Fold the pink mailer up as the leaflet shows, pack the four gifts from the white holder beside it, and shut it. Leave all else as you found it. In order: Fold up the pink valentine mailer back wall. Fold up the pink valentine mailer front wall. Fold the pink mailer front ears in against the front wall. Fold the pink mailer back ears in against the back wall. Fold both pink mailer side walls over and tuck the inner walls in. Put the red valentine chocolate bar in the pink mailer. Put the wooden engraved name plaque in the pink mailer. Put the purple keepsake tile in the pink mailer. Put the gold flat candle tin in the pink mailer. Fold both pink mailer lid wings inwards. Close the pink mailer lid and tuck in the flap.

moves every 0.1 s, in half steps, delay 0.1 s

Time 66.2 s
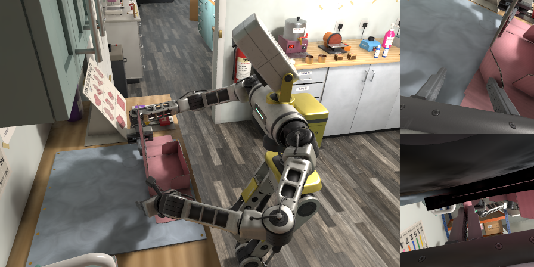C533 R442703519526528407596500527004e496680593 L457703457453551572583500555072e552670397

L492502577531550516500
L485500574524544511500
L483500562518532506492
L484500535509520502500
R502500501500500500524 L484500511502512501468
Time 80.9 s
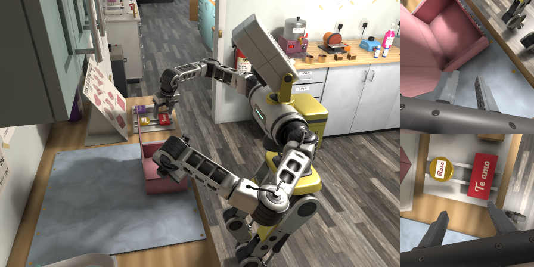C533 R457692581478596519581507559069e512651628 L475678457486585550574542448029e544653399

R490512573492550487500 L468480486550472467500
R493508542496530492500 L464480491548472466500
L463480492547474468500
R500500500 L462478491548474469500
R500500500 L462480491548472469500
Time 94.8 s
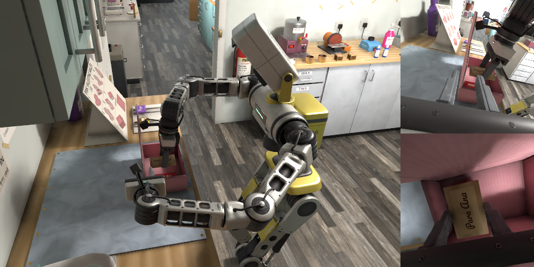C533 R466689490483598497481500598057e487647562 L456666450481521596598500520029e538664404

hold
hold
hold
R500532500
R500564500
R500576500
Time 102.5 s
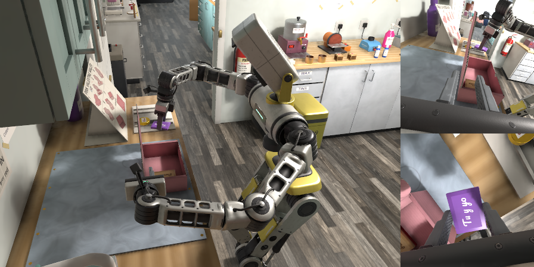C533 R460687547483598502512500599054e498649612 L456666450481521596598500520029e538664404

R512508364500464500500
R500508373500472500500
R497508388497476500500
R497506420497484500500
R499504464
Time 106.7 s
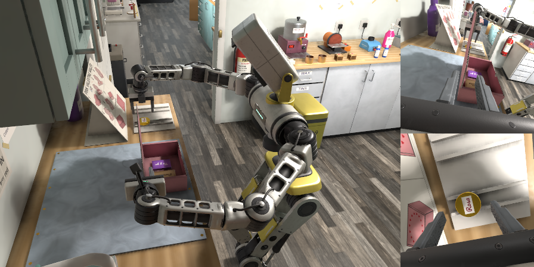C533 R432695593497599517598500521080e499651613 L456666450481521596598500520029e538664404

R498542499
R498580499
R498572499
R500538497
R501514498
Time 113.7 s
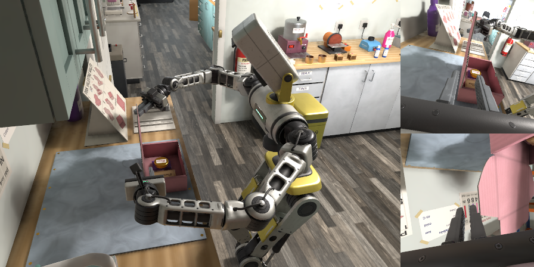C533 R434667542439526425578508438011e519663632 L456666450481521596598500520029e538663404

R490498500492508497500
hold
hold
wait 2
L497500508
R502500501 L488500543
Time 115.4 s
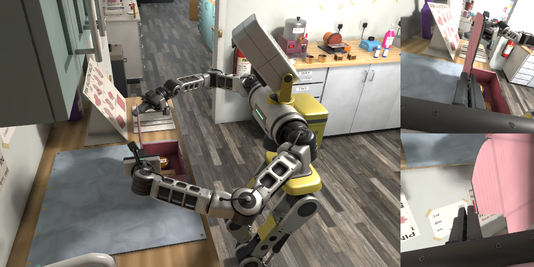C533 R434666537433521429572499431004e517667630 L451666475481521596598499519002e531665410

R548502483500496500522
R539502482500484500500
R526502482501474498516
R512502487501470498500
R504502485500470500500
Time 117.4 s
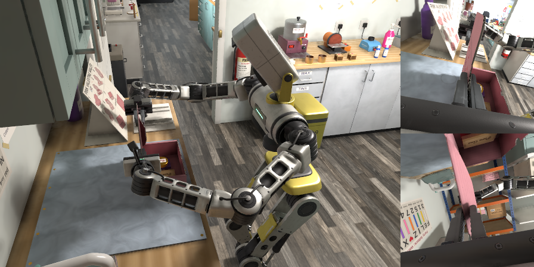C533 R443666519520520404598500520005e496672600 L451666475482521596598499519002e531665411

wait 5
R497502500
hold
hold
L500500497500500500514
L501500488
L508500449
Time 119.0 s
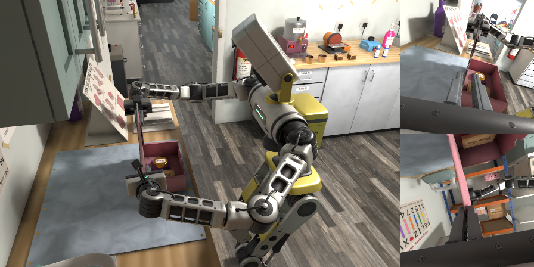C533 R442666519519520404598499520004e495672600 L454666454473521594596499527016e540665403

L490502487498430499493e590514460
L490498493499446502500e561504476
L492496501500468503500e528498489
L491498506502480501500
L492500507500482500500
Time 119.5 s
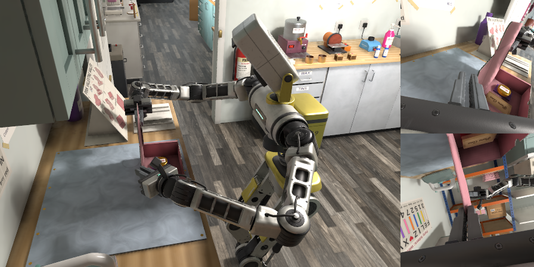C533 R442666519519520404598500520004e495673600 L452666450431521569570499571009e559665393

L494500505500480500500
L495502504500480500500
L495502504500482500500
L493500502498482499500e500476497
L494500505500482497500
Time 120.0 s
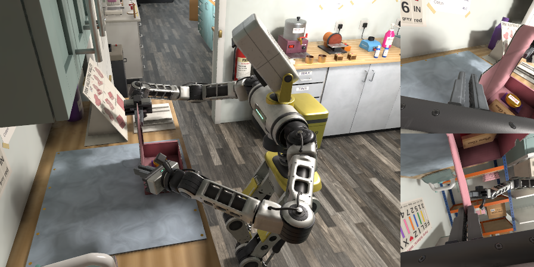C533 R442666519519520404598500520004e495673600 L450666452420521556557500582009e561660392

L495502506501482498500
L495502506500482500500
L494500505500482500500
L500498507500484500503
L516498519502490501503
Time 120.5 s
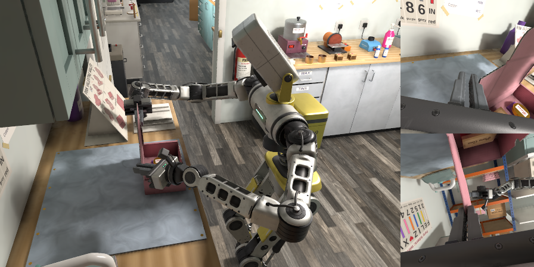C533 R442666519520520404598500520004e495673600 L449666453413522543544500590009e559659392

L530498527
L536500529500502500503
L534502531500510500523
L528502533500526500500
L517504528501532498516
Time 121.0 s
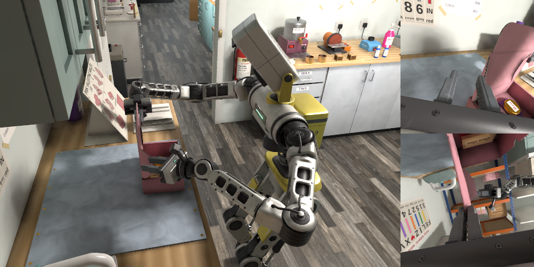C533 R442666520519520404598500519004e496672600 L457666459412521543544500590033e562663392

L505502514501526498500e498456496
L497500508500520500500e494464498
L494500508500518500500e489480502
L494500511500518500500e488500503
L494500511500516500500e486514505
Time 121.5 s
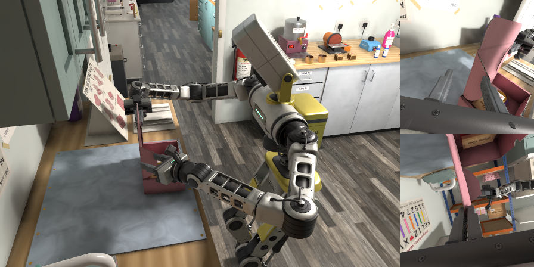C533 R442666519519520404598500520004e495673600 L458666463424522561562499578049e562654391

L494500511500516500500
L494500511500518500500
L494500511500520500500
L494500511500518500500
L495502514500520500503
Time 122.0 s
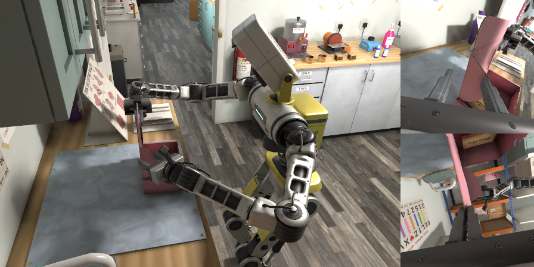C533 R442666519519520404598500520004e495673600 L457666465435521573574499567049e557660393

L489502532500540500500
L483502552500564500500
L478502549500566500500
L480502530500550500473
L486500512500528500500
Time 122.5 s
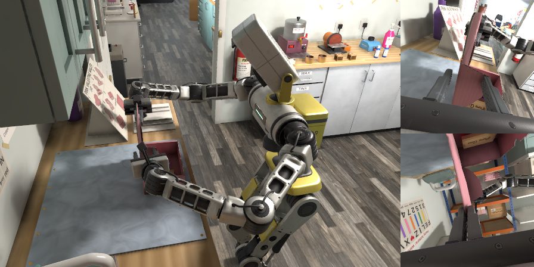C533 R442666519519520404598499519004e496673600 L453666474469521593595499532052e539667404

L490500500500510500460
L495500496500502500474
hold
hold
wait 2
R519504502497502520500 L521504506496500519500
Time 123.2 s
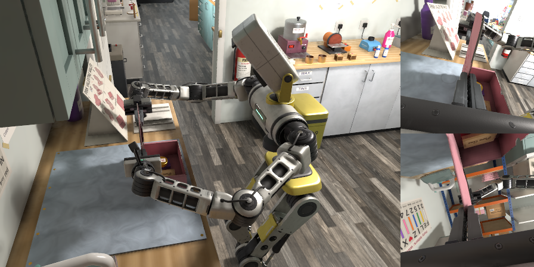C533 R442666519520520404598500521004e495673600 L451666475481521596598500519003e532667410

R541508506493502542500 L541506508492500541500
R550514507490502553500 L552512511489500552500
R547518508490502553500 L549518512490500553500
R544524508490502553500 L544524511490500550500
R542528507489502552500 L543528510490500550500
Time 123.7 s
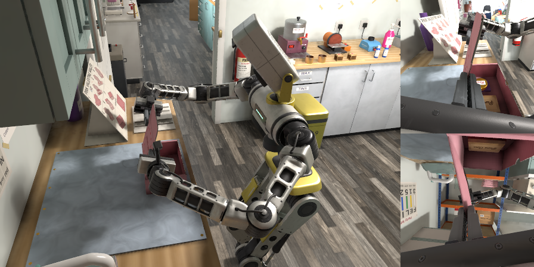C533 R452668521513519403592535519004e503679610 L461668476474520594592535518003e542672403

R539534504490502550500 L541532508490500550500e550524483
R535534506490502547516 L536534509491500546500e545522486
R522526507494500528500 L521524506494502528500
R510512510497500510512
R504506521 L500504500
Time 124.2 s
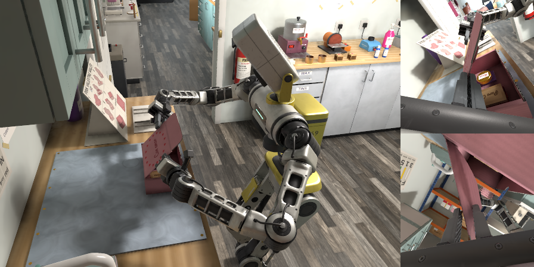C533 R462675523505515401571569514020e515687618 L470674478466515593570570514003e554678399

R502508534 L500504500501500498500
R496506552
R488496559504502501500
R486464532527508508500
R488432496549514514484
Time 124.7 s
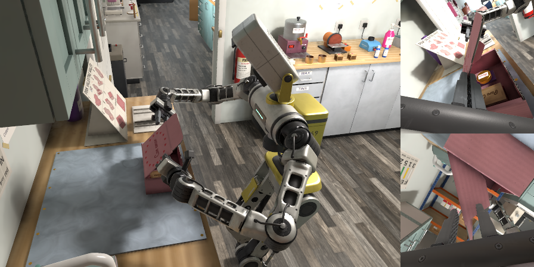C533 R461676534504516401569571514032e519686623 L471674478467515593569571513003e554678399

R494418471558518519500
R498428459558520519468
R509454434551520518500
R523480410544518515500
R531496398538514513500
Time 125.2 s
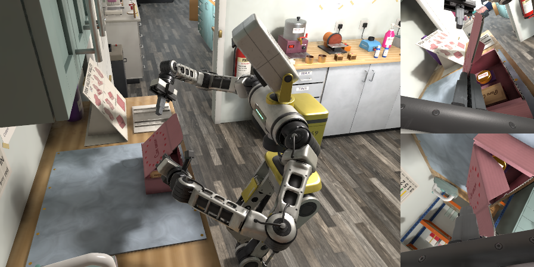C533 R461659525484559421562568539000e505664619 L471674479467515593569571513003e554678399

R533502400533512512500
R533504400533512512500
R534504398534512511500
R534504398534512511500
R535506406532512511500
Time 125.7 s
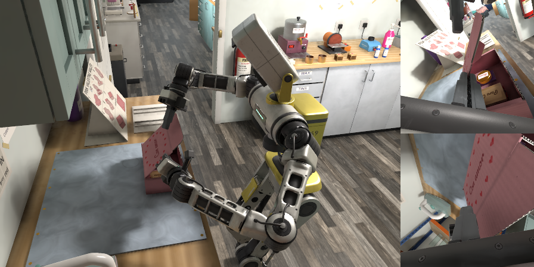C533 R469660498468579448560560553000e489650590 L471674479467515593569571513003e554678399

R550510447520508507500 L500504500502500501500
R562518491 L502506501500500503500
R560544513 L503510502500500507500
R549570512498498499500 L506512502500500510500
R531584506 L504512498499498512500
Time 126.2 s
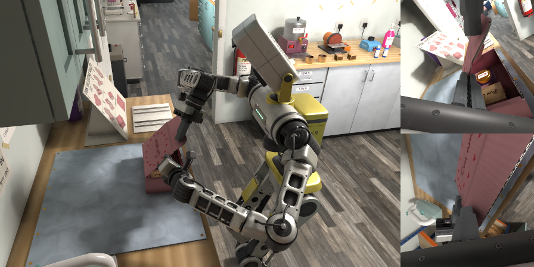C533 R482664487459583462560555558000e487643573 L472675479467515593566574511003e555679399

R512584501 L502510497500496513500
R496574499 L502510497502496514500
R487562498 L501508498502496514500
R484552498 L504508501502498514500
R486546499 L507508500502500514500
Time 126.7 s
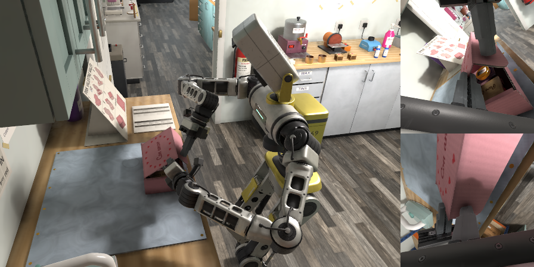C533 R485681487459583461559556558000e487652575 L474680479464513592553585509003e559682399

R490540500 L513514502501502516500
R496538502 L515518504498502519500
R500538503 L515520504498502519500
R500534503 L513520502500504517500
R499522502 L510512503500504510500
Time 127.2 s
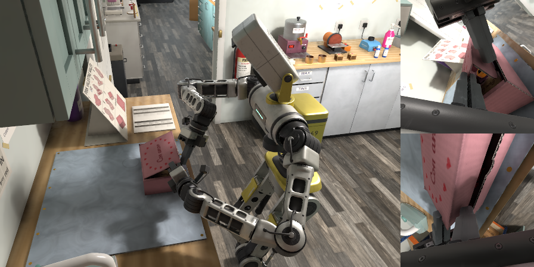C533 R484690487460583461560555558000e487657576 L476684479460509591536593507003e563687400

hold
hold
R512498504
R527488510 L508502503497506498500
R531462526 L510504503463520490500e465474496
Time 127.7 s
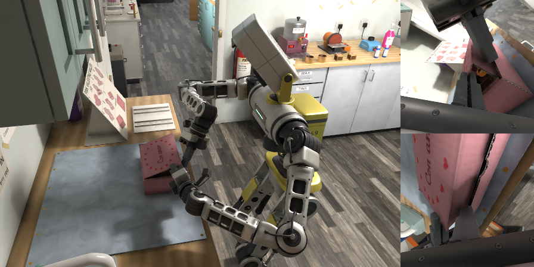C533 R485692487461584462560555558000e487658576 L476685480460508591530595505003e564689401

R530440543500500500512 L507510498425530484517e424458505
R518442563503496500500 L504514488404532481500e399440514
R501454578506494499512 L501510478402530481518e389422524
R486464589507494500500 L504506475412526487500
R476472595507492500512 L505506476430520493518
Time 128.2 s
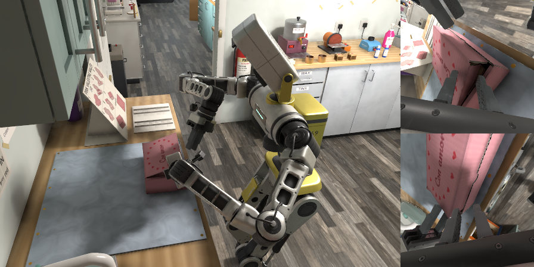C533 R492679501461584463559554561024e488651586 L478687478486565574536573442036e545676404

R475474596507492500500 L508514483456512505500
R475474596507492500512 L505526494479506522500
R475474594507492500500 L504534498490502530500
R475476594507492500512 L503534500494500531500
R474476595507492500500 L502530501494500528500
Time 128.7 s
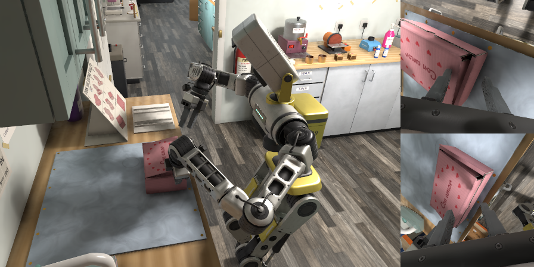C533 R485672526463586465553551568048e499650613 L479692474483587546524549416054e540670405

R474474595509492502500 L502526501495500524500
R482482567507494500500 L500516500497500518500
R494492528 L500508500
hold
hold
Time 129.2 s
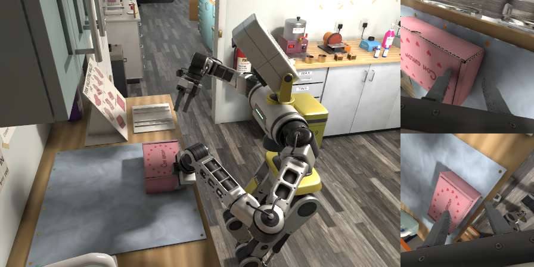C533 R480666545465588467549547574060e511650627 L479697475466584543515550415054e546673401

R498502499
hold
hold
L501474496
L506434489
L520412480
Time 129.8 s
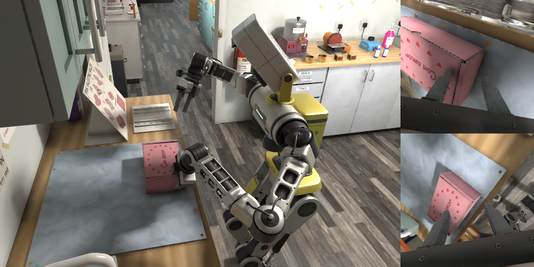C533 R480667545465588468549547574060e511650627 L479696474467584543515550415054e546672401

L540416473500500500504
L554426465
L560434463
L563436460
L564438461
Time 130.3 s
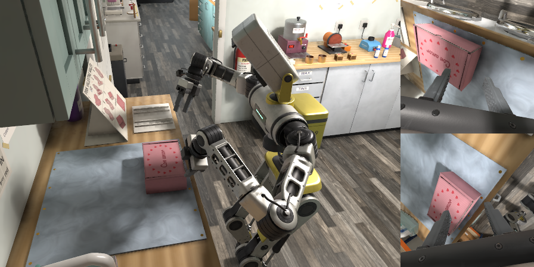C533 R480667545465588467549547574060e511650627 L490674467466584543515550415058e552662396

L546456472
L520482490
R499500502
hold
hold
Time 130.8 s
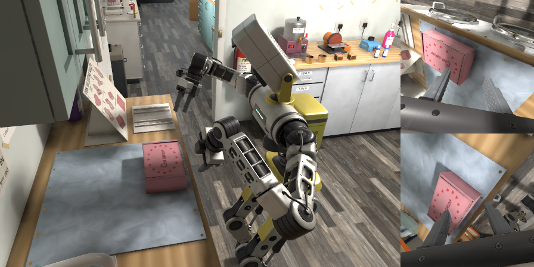C533 R480667545465588468549547574060e511650627 L500665461466584543515550415058e560658392

hold
hold
hold
hold
hold
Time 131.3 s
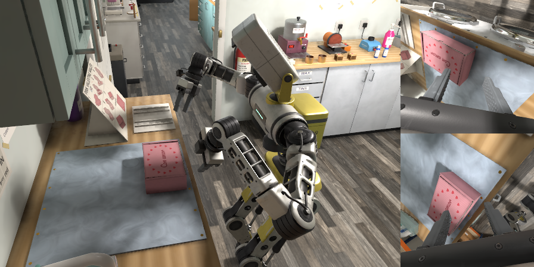C533 R480666545465588468549547574060e511650627 L500665461467584543515550415058e559658392

hold
hold
hold
hold
hold
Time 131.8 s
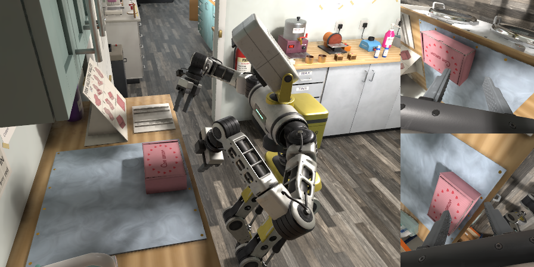C533 R480666545465588468549547574060e511650627 L500665461467584543515550415058e559658392

done
